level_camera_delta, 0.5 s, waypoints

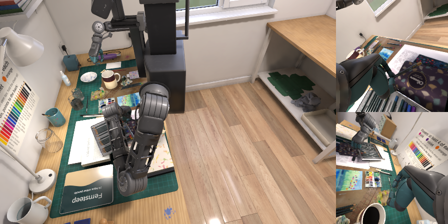R -486 689 1069, 0 100 -1, -36 -1 -93, 5, tips 17 33 106, 18 62 107, 7 43 74, -10 40 66. L -279 862 715, 0 100 0, -16 0 -99, 0, tips 18 -36 105, 19 -54 107, 6 -45 63, -10 -42 56. Base. Camera 1678, -3 75 67, 100 5 0

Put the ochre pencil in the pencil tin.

R500500500500500500499t500500500i500500500m500500499r500500500 L420482459500442501501t501495498i501504497m500500500r500500500 B500500500
